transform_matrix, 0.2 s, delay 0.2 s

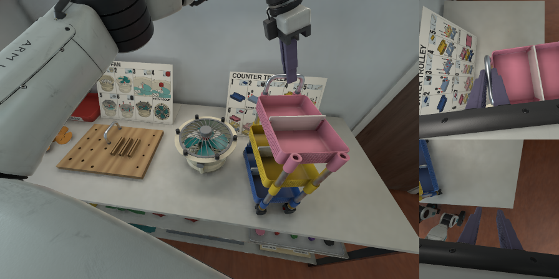R 518 -401 344, 0 0 -100, 18 -98 0, 32. L 630 -9 385, 18 -37 -91, -90 -43 0, 11. Base. Head 23 48. Camera 141 31 599, 62 26 -74, 39 -92 0
right matrix: 0.984 0.177 0.005 0.518 0.177 -0.984 0.001 -0.401 0.005 -0.001 -1.000 0.344; gripper: 0.032
left matrix: 0.392 -0.902 0.179 0.630 -0.823 -0.431 -0.371 -0.009 0.412 -0.002 -0.911 0.385; gripper: 0.011
base: 0.000 0.000 0.000
head: 0.401 0.837

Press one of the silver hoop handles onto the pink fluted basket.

right matrix: 0.984 0.178 0.004 0.519 0.178 -0.984 0.001 -0.401 0.004 -0.001 -1.000 0.344
left matrix: 0.395 -0.903 0.172 0.630 -0.825 -0.430 -0.367 -0.007 0.405 0.003 -0.914 0.388; gripper: 0.000
base: 0.000 0.000 0.001
